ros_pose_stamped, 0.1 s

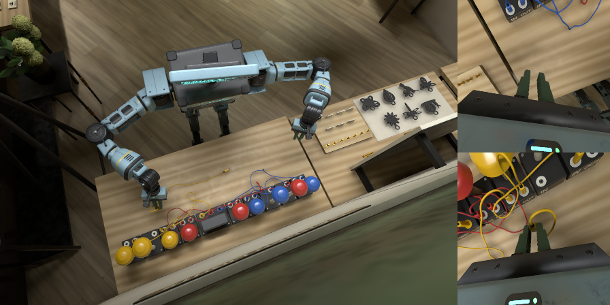R 555 -384 910, 45 -7 -89, -16 -99 -1, 13. L 401 396 1003, 17 -9 -98, -52 -86 -1, 16. Base. Camera 813 -148 2208, -33 13 -94, 26 97 5
right_pose: {position: {x: 0.5547, y: -0.3836, z: 0.9102}, orientation: {x: 0.969, y: -0.080, z: 0.235, w: 0.015}}
right_gripper: {position: 0.0128}
left_pose: {position: {x: 0.4007, y: 0.3961, z: 1.0032}, orientation: {x: 0.959, y: -0.267, z: 0.093, w: 0.022}}
left_gripper: {position: 0.0158}
base: {forward: 0.0000, left: 0.0000, turn_left: 0.000}

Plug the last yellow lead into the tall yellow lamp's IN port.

right_pose: {position: {x: 0.5939, y: -0.4284, z: 0.9032}, orientation: {x: 0.952, y: -0.010, z: 0.307, w: 0.003}}
right_gripper: {position: 0.0000}
left_pose: {position: {x: 0.4011, y: 0.3964, z: 1.0033}, orientation: {x: 0.959, y: -0.267, z: 0.093, w: 0.021}}
